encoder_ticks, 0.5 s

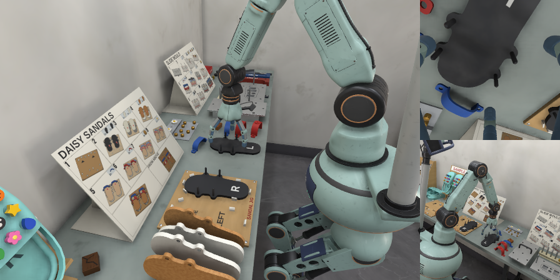R joints 18 20 126 9 24 -117, 341 -121 52, 1 1 -100, 0 100 1, 131, tips 0 -74 146, 64 36 146, -64 37 147. Torso joints 203. Base. Camera 201 724 587, 21 -81 -54, -97 -24 -1
2257,2277,3478,2151,2326,722,131,0,-74,146,64,36,146,-64,37,147,203,0,0,2048

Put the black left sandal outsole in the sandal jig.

2258,2312,3476,2152,2289,718,132,0,-74,147,64,36,146,-64,37,146,203,0,0,2048
